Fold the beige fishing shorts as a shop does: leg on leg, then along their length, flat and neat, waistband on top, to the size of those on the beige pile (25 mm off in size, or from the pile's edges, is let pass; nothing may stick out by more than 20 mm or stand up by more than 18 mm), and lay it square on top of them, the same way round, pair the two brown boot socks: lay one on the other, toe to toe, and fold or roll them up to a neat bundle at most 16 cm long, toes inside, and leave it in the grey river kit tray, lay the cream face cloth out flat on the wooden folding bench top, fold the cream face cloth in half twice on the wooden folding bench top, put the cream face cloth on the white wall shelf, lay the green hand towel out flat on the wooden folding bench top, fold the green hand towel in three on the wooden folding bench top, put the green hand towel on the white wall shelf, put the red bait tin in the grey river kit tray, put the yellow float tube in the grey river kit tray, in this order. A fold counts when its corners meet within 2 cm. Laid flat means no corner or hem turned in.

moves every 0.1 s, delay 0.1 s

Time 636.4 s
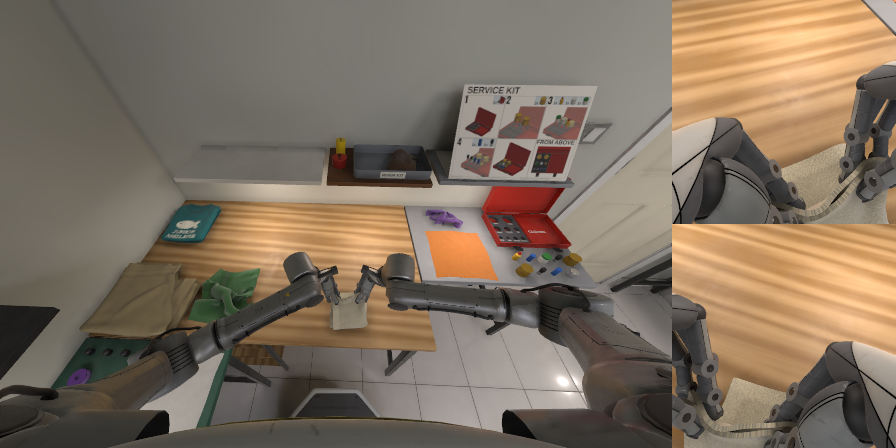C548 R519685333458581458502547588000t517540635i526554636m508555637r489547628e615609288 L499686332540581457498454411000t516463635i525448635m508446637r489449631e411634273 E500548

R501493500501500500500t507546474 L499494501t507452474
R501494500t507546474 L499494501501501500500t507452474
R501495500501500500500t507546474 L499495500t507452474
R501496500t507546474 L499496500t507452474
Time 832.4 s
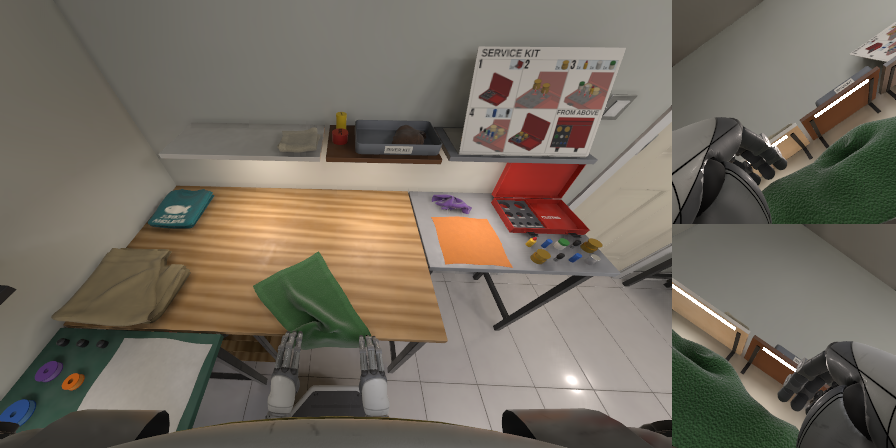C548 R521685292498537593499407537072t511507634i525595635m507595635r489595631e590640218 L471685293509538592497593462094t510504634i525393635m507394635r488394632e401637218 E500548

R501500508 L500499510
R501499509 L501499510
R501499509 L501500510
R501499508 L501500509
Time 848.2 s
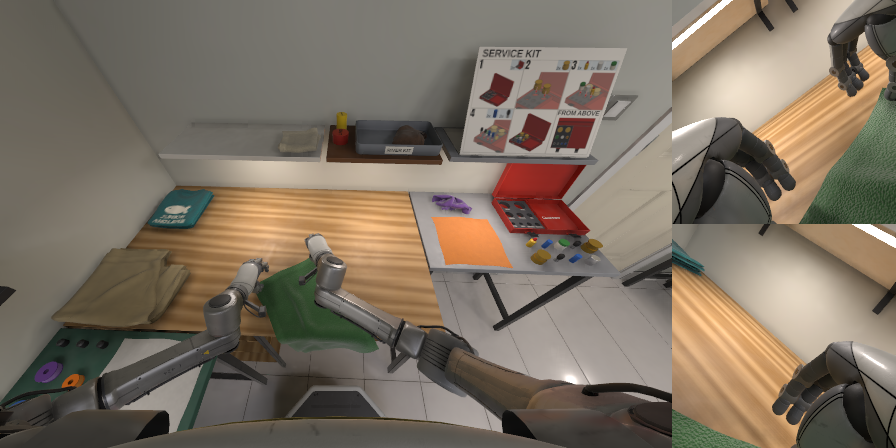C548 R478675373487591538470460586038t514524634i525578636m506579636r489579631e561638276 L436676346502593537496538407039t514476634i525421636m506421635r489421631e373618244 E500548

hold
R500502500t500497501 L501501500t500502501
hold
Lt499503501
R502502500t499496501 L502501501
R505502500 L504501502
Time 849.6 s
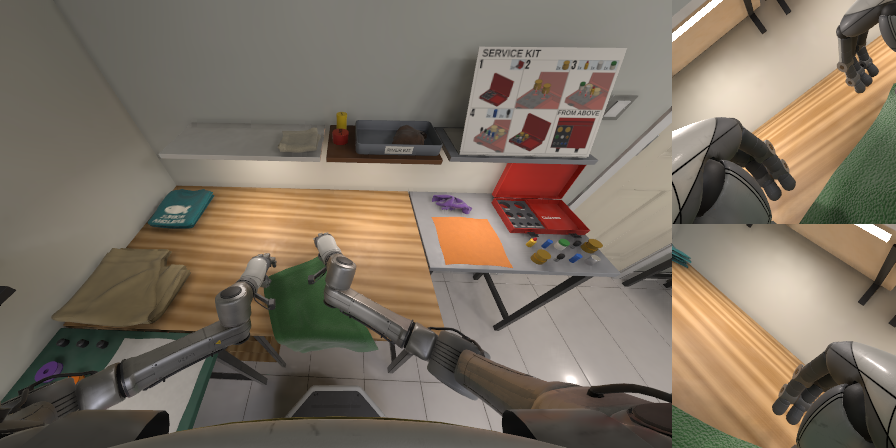C548 R487675374488591539473459587039t514524634i525578636m506579636r489579631e567638275 L442676351502593537495537407040t514477634i525421636m506421635r489421631e377621251 E500548

R516502502500502500500 L511502508
R516502502501502500500t499492501 L511502509500501500500
R515502502501502500500 L511501509
R515502502 L511502509
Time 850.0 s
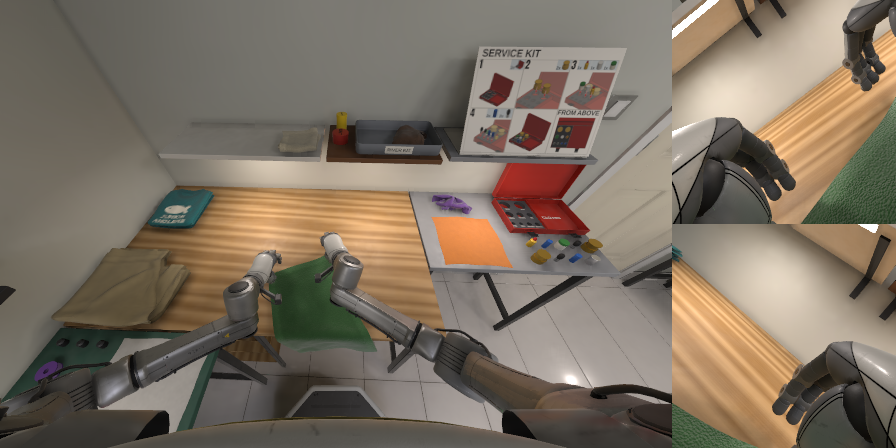C548 R493675375489591540475458587040t514523634i525578636m506579636r489579631e570638273 L447675356502593537493537407040t514478634i525421636m506421635r489421631e380623256 E500548

R515503502501502500500 L512502509501501500500t500502501
R515503503 L512501509
R515503503501502500500 L511502509
R515503503 L511502510
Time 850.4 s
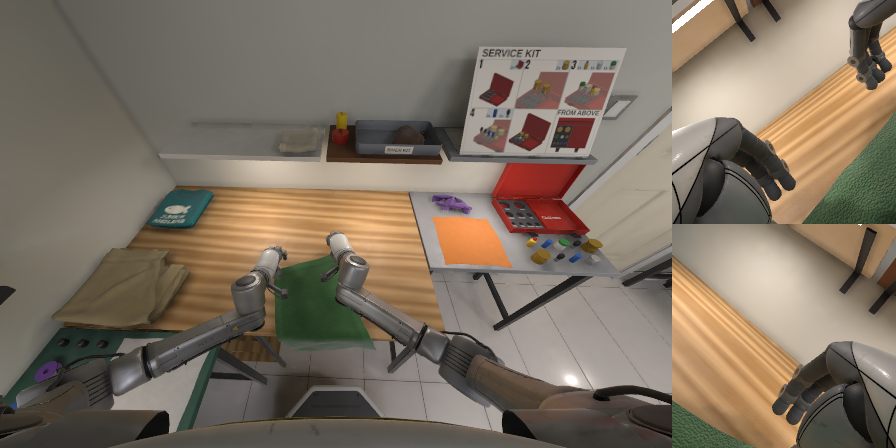C548 R498675376489591541477458588040t514523634i525578636m506579636r489579631e572639272 L451675359503593537492537407040t514477634i525421636m506421635r489421631e383624259 E500548

R515502502500502500500e509498500 L511502510501501499500e508502511
R515503502 L511502510
R515503503501502500500 L511502509501501500500
R515503503 L512502509
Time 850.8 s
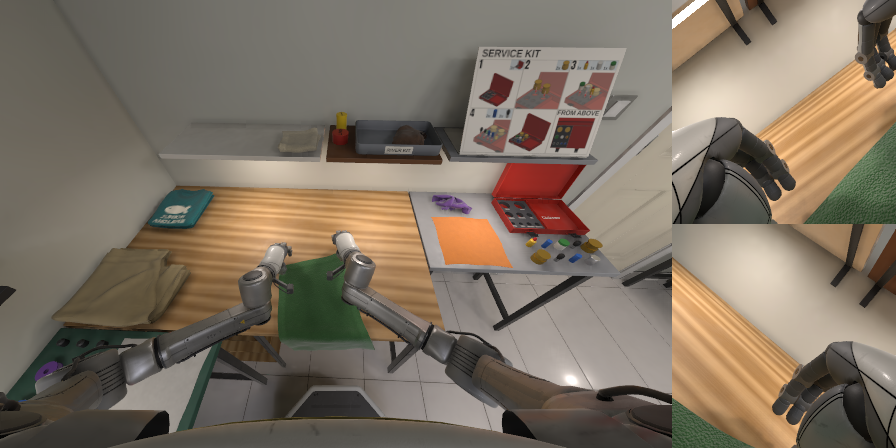C548 R503675377490591541479458588040t514522634i525578636m506579636r489579631e576638272 L455676363504593537492538408040t514477634i525421636m506421635r489421631e386625263 E500548

R515503503501502500500 L511502510
R515503503 L511502510501501500500
R514503503501502500500 L511502510
R514503503 L510502510t500502500
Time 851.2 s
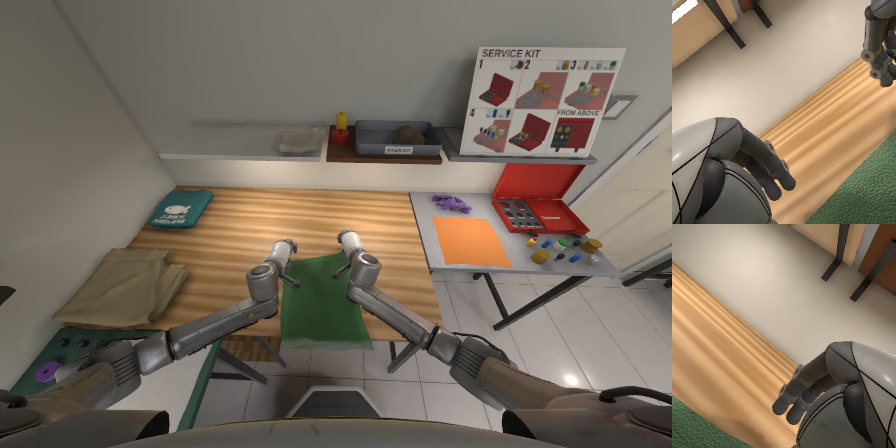C548 R508675379491590542481457588040t514522634i525578636m506579636r489579631e578638271 L459675368504593538491538408040t514477634i525421636m506421635r489421631e390626267 E500548

R513503503501502500500t499494501 L510502510
R512503504 L510502511501501500500
R512503505 L509501511
R512503505501502499500 L509501511
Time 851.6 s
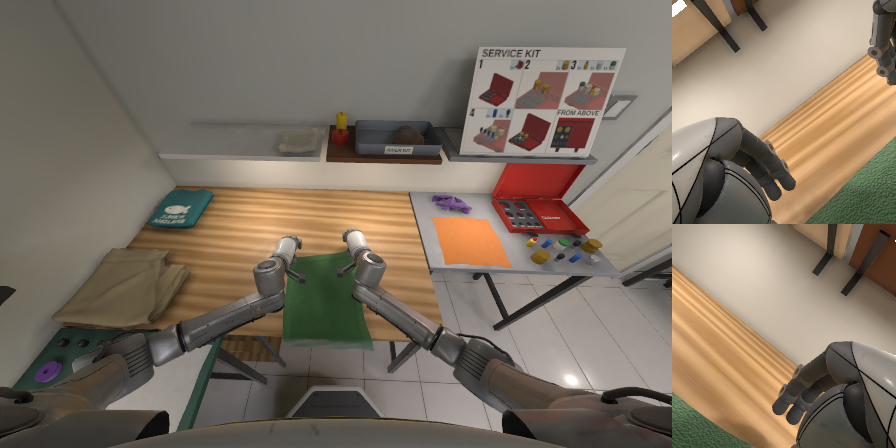C548 R513675380491590543483456588040t514523634i525578636m506579636r489579631e580638270 L463676372504592538489538408040t514477634i525421636m506421635r489421631e394627272 E500548

R512503505 L509501511502500499500e509501510
R512503505 L509501511e509501510
R512503506501501500500 L509502511
R511503506501502500500 L510502511501501500500
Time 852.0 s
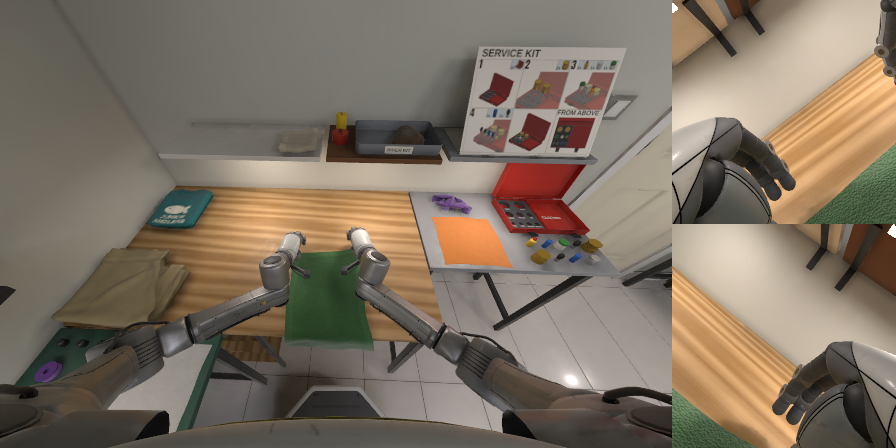C548 R517675382492590543485456589040t514523634i525578636m506579636r489579631e581637271 L466675376505592539490539409040t514477634i525421636m506421635r489421631e397627275 E500548

R511503506 L509501511
R511503507 L508501512
R511503508501501500500e503497505 L508501513501500500500
R510503507501502500500 L508501512502500500500
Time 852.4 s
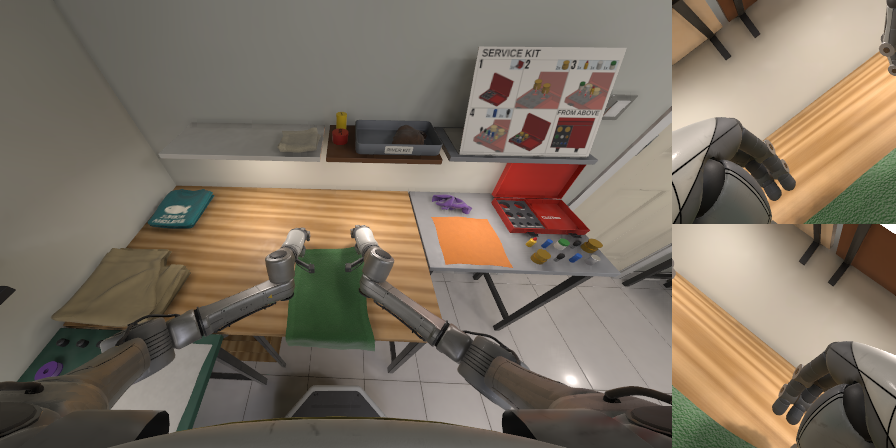C548 R521675385493590544486456589040t514523634i525578636m506579636r489579631e583636272 L470675382505592539489540409040t514477634i525421636m506421635r489421631e402627280 E500548

R510503507 L507501512
R509503507 L507501512
R509503508501501500500 L507501513
R508503509501502500500t499494500 L506502513501500500500
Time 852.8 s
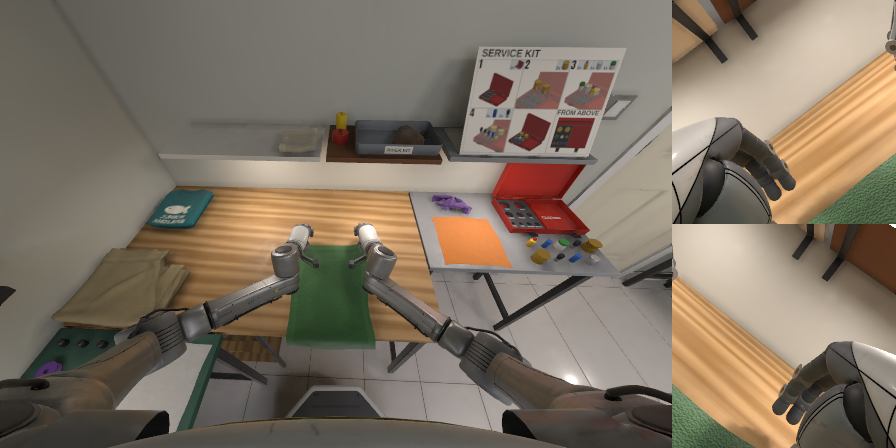C548 R524675388494590544488455589040t514523634i525578636m506579636r489579631e583636273 L473675387505591541489541409040t514477634i525421636m506421635r489421631e406627284 E500548

R507503509 L506501512
R507503509501501499500 L505501512502501500500
R507503510501501500500 L504502513
R506503510501501500500 L504501513e509497510
